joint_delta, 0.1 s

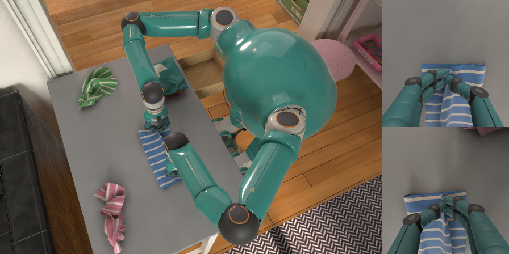R joints 116 50 -77 117 -92 86 89, 429 -44 718, 0 0 -100, -100 -7 0, 0, tips 0 -6 144, 12 5 147, -12 4 146. L joints 124 73 -93 130 -89 74 89, 411 157 718, -1 1 -100, 100 9 0, 0, tips 0 6 144, 12 -6 146, -12 -6 145. Torso joints 276. Base. Camera 516 537 1740, -18 -46 -87, -94 33 2

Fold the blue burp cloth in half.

R499501500507500500505530t500480502i500519500m500519501 L499501500508497500507530t500520502i500482500m500481501 B500500500
